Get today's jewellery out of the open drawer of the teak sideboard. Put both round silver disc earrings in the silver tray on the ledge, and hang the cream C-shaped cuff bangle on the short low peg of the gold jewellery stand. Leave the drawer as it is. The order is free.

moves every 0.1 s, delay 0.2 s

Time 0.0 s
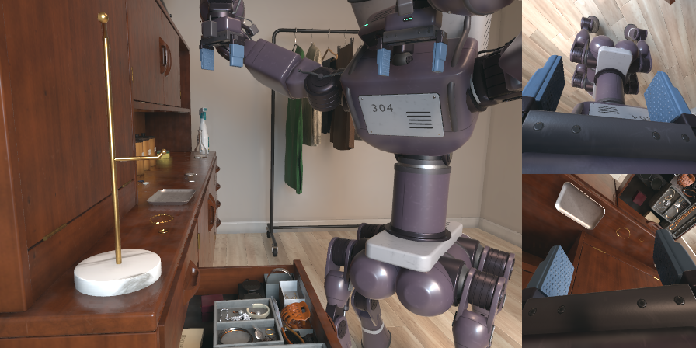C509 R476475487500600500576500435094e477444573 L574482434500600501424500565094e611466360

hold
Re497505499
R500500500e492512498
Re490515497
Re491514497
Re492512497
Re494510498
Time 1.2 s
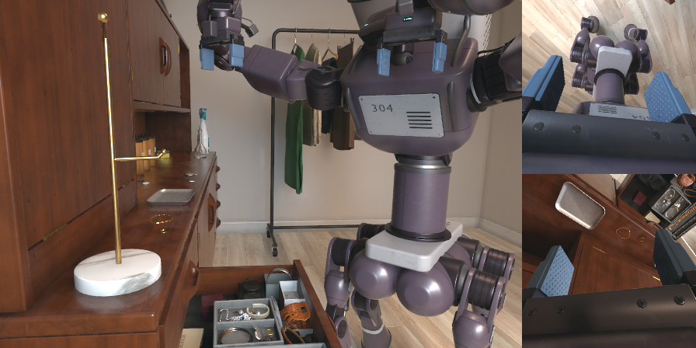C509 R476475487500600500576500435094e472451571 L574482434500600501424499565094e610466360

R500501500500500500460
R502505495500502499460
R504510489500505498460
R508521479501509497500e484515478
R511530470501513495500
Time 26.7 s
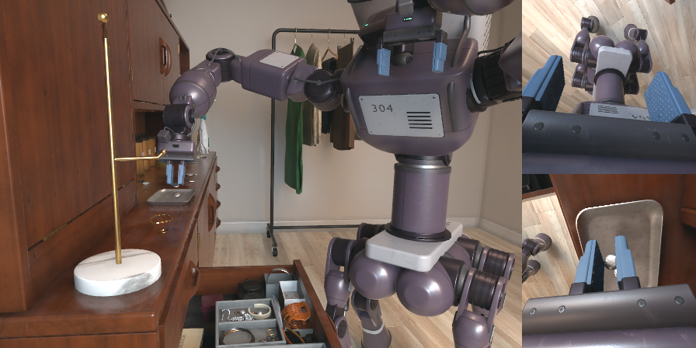C509 R446551483499595469400496492017e468463569 L574482434500600501424499565094e610466360

R495518500
R497515500
R498510499500500500510
R500506500500500500506
hold
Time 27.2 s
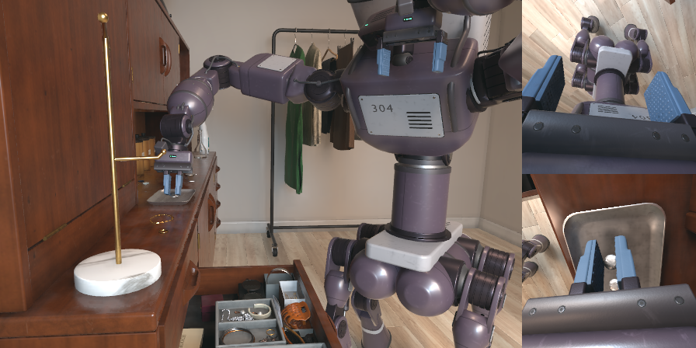C509 R444558483499595469400496492017e466468568 L574482434500600501424499565094e610466360

hold
hold
hold
hold
hold
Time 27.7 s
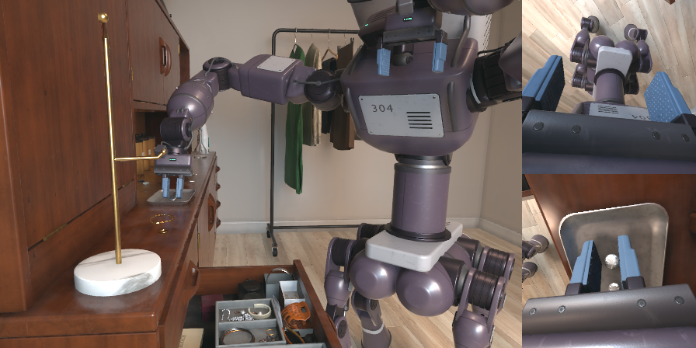C509 R444559483499595469400496492023e466470568 L574482434500600501424499565094e610466360

hold
hold
hold
R501492500
R504484499500500500524
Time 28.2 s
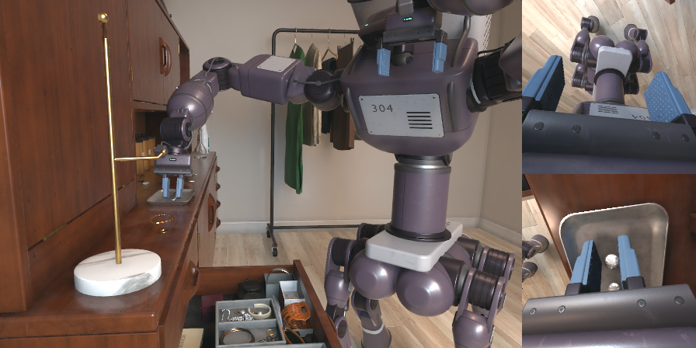C509 R444559483499595469400496492023e466470568 L574483434500600501424499565094e610466360

R515476493
R528475487
R539477479499502500500
R543481473499504500500
R543487466498509500500
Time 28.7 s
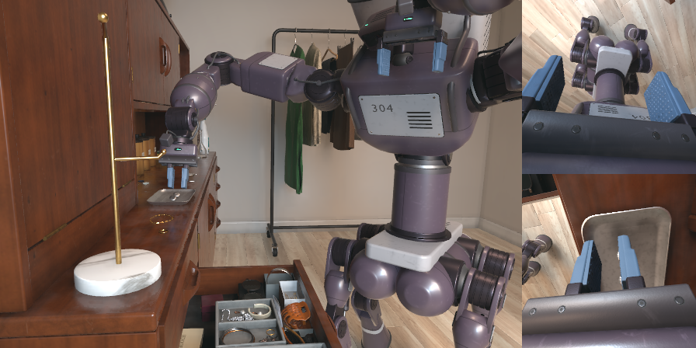C509 R451550479499595469400496492032e467464568 L574482434500600501424500565094e610466360

R541494460497513499500e485541481
R538500456496517499500e483551471
R536502454496519499500
R535504454496520499500
R533505454496520500500
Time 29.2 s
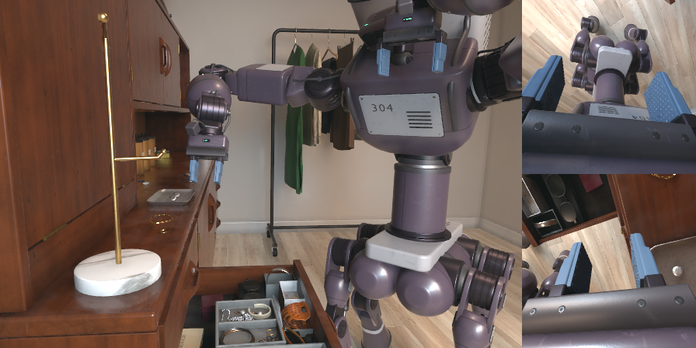C509 R472545460493594466401497513047e460485557 L574482434500600500424500565094e611466360

R534505454496520500500
R534506454495520499500
R532511454495519499500e508545437
R529518455496518499500
R525527457497515500500
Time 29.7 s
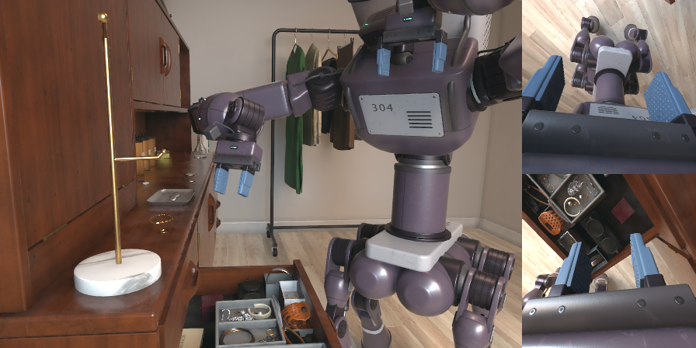C509 R489548437482591463411501546047e459512528 L574482434500600500424500565094e610466360

R519535462498512500500
R511545470498507500500
R503552477499504500500
R498555483
R497553486e513519496
